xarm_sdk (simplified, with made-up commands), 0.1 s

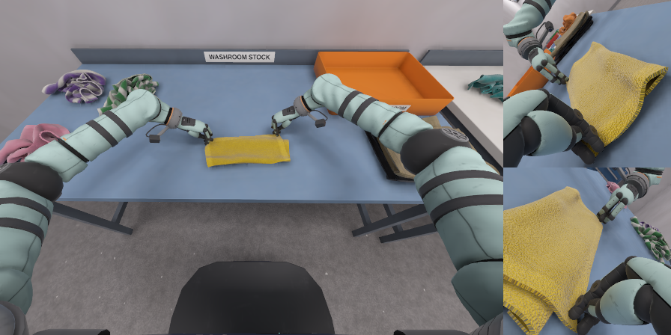R 618 -94 813, 1 11 -99, 4 99 11, 0, tips 11 52 100, 18 38 104, 4 31 101. L 574 161 814, 2 -21 -98, -9 97 -21, 0, tips 11 -60 95, 17 -37 101, 4 -34 99. Base. Head 0 46. Camera 184 1 1274, 53 0 -85, 0 -100 0
right.set_servo_cartesian([617.8, -93.5, 812.7, 173.9, 0.1, 177.9])
right.set_gripper_position(0)
right.move_thumb(10.7, 51.7, 99.7)
right.move_index(17.8, 37.6, 103.7)
right.move_middle(4.3, 31.1, 101.2)
left.set_servo_cartesian([573.5, 160.8, 814.1, -167.7, 0.1, -174.8])
left.set_gripper_position(0)
left.move_thumb(10.6, -60.0, 95.3)
left.move_index(17.5, -37.1, 100.9)
left.move_middle(3.8, -34.3, 99.4)
base.move(0.0, 0.0, 0.0)
head.move(0.1, 45.8)

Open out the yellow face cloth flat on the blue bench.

right.set_servo_cartesian([617.4, -93.1, 815.9, 174.0, 0.0, 176.9])
right.move_thumb(18.1, 75.9, 82.0)
right.move_index(13.9, 15.6, 89.3)
right.move_middle(5.2, 25.1, 97.6)
left.set_servo_cartesian([573.8, 160.4, 818.3, -168.2, 0.0, -173.9])
left.move_thumb(17.8, -74.5, 83.7)
left.move_index(15.6, -23.3, 92.5)
left.move_middle(3.8, -32.1, 98.0)
